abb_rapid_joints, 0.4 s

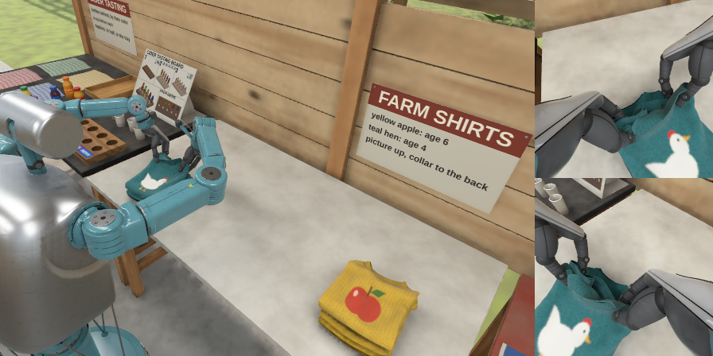R joints 103 22 -80 69 98 -81 53, 592 -56 96, -57 35 -74, 81 12 -57, 4, tips 15 35 125, 20 54 125, 5 53 125. L joints 110 24 -93 70 108 -74 51, 591 60 96, -57 -36 -74, -81 12 57, 4, tips 15 -36 124, 21 -55 125, 4 -54 124. Torso joints 168. Base. Camera -251 -847 906, 71 36 -60, 48 -87 4
T_ROB_R: MoveAbsJ [103.3,22.5,-80.2,68.9,97.9,-81.5,52.9], vmax, fine, tool0;
T_ROB_R: g_MoveTo 3.5;
T_ROB_R: Set_thumb [15.5,34.8,124.6];
T_ROB_R: Set_index [19.9,54.1,125.2];
T_ROB_R: Set_middle [5.0,52.6,125.1];
T_ROB_L: MoveAbsJ [110.4,23.6,-93.2,69.6,108.3,-74.5,51.2], vmax, fine, tool0;
T_ROB_L: g_MoveTo 3.7;
T_ROB_L: Set_thumb [14.8,-35.8,124.0];
T_ROB_L: Set_index [21.1,-54.6,124.7];
T_ROB_L: Set_middle [3.6,-54.4,124.4];
Set_torso [168.3];
Set_base [0.0,0.0,0.0];

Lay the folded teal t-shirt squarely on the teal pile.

T_ROB_R: MoveAbsJ [101.9,20.6,-80.2,64.6,98.2,-81.5,50.3], vmax, fine, tool0;
T_ROB_R: g_MoveTo 0.0;
T_ROB_R: Set_thumb [17.3,58.1,115.5];
T_ROB_R: Set_index [19.9,40.9,119.4];
T_ROB_R: Set_middle [5.0,45.9,122.0];
T_ROB_L: MoveAbsJ [108.7,21.8,-93.1,65.2,108.7,-75.3,48.8], vmax, fine, tool0;
T_ROB_L: g_MoveTo 0.0;
T_ROB_L: Set_thumb [17.7,-56.8,115.9];
T_ROB_L: Set_index [20.1,-42.7,119.8];
T_ROB_L: Set_middle [4.4,-49.6,121.6];
